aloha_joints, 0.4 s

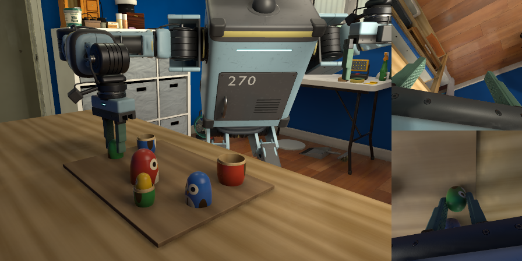R joints 127 82 -99 118 87 -85 -99, 422 -422 36, 0 -1 -100, -70 -71 0, 34. L joints 144 50 -87 123 111 -98 75, 411 203 203, 0 0 -100, 0 100 0, 110. Torso joints 299. Base. Camera 1144 -267 281, -96 6 -28, 6 100 0
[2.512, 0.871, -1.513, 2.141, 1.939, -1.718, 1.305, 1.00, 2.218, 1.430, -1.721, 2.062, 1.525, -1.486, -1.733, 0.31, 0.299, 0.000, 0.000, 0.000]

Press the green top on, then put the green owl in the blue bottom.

[2.515, 0.871, -1.514, 2.140, 1.940, -1.718, 1.304, 1.00, 2.377, 1.408, -1.744, 2.046, 1.609, -1.590, -1.780, 0.00, 0.298, 0.000, 0.000, 0.000]
